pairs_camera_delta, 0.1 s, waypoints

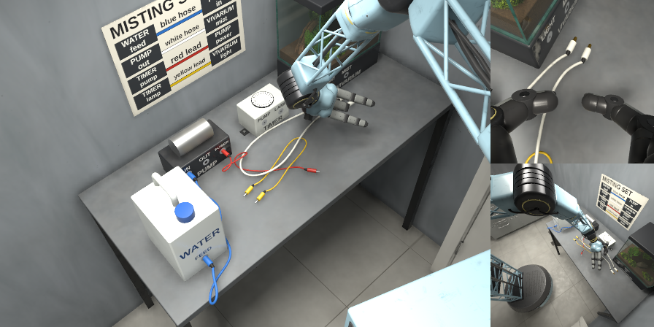R 246 -178 1428, 43 3 90, 86 28 -42, 27, tips 0 -29 157, 30 125 157, 0 21 160, -30 122 160. Camera 1106, -8 -63 -78

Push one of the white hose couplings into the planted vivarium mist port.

position x=-14 y=-24 z=+43 rotation rx=-0.5 ry=+1.2 rz=+1.7 grip=-6 thumb thumb_x=+0 thumb_y=+4 thumb_z=+1 index index_x=+0 index_y=+0 index_z=+0 middle middle_x=+0 middle_y=-4 middle_z=-1 ring ring_x=+0 ring_y=+2 ring_z=-2
